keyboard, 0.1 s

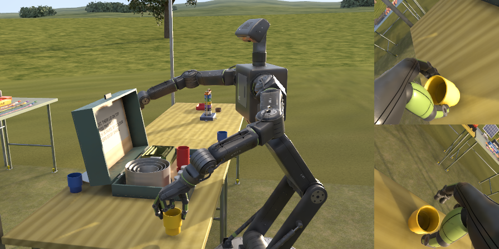R -358 567 2134, 0 100 0, -98 0 21, 76, tips 15 1 124, 24 92 125, 6 92 126, -10 41 66, -21 39 59. L -59 586 1131, 0 100 0, 98 0 -20, 55, tips 15 -12 124, 24 -82 125, 6 -82 126, -10 -41 58, -21 -41 52. Base. Camera 668, 0 24 97, 100 2 0

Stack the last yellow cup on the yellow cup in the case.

L> d1 r14 w14 e1 x15
